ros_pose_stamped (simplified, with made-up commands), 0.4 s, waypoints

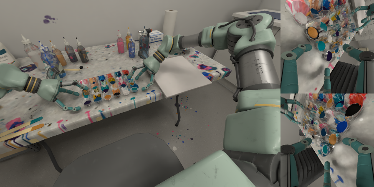R 542 -206 48, 0 72 -69, 0 -69 -72, 92, tips 0 -54 147, 47 27 147, -47 27 147. L 542 85 48, 0 -72 -69, 0 -69 72, 93, tips 0 54 147, 47 -27 147, -47 -27 147. Camera 100 -33 437, 64 -28 -72, -40 -92 0
right_pose: {position: {x: 0.5420, y: -0.2058, z: 0.0483}, orientation: {x: -0.920, y: 0.000, z: 0.000, w: 0.393}}
right_gripper: {position: 0.0924}
right_thumb: {thumb_x: 0.0000, thumb_y: -0.0545, thumb_z: 0.1466}
right_index: {index_x: 0.0469, index_y: 0.0270, index_z: 0.1466}
right_middle: {middle_x: -0.0468, middle_y: 0.0270, middle_z: 0.1466}
left_pose: {position: {x: 0.5422, y: 0.0847, z: 0.0478}, orientation: {x: 0.920, y: 0.000, z: 0.002, w: 0.391}}
left_gripper: {position: 0.0928}
left_thumb: {thumb_x: 0.0000, thumb_y: 0.0545, thumb_z: 0.1468}
left_index: {index_x: 0.0471, index_y: -0.0272, index_z: 0.1468}
left_middle: {middle_x: -0.0471, middle_y: -0.0271, middle_z: 0.1468}

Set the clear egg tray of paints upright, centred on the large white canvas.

right_pose: {position: {x: 0.5421, y: -0.1899, z: 0.0401}, orientation: {x: -0.921, y: 0.000, z: 0.001, w: 0.389}}
right_gripper: {position: 0.0928}
right_thumb: {thumb_x: 0.0000, thumb_y: -0.0542, thumb_z: 0.1466}
right_index: {index_x: 0.0472, index_y: 0.0270, index_z: 0.1468}
right_middle: {middle_x: -0.0471, middle_y: 0.0270, middle_z: 0.1468}
left_pose: {position: {x: 0.5419, y: 0.0675, z: 0.0389}, orientation: {x: 0.922, y: 0.001, z: 0.000, w: 0.388}}
left_gripper: {position: 0.0927}
left_thumb: {thumb_x: 0.0000, thumb_y: 0.0543, thumb_z: 0.1468}
left_index: {index_x: 0.0472, index_y: -0.0268, index_z: 0.1469}
left_middle: {middle_x: -0.0472, middle_y: -0.0268, middle_z: 0.1469}
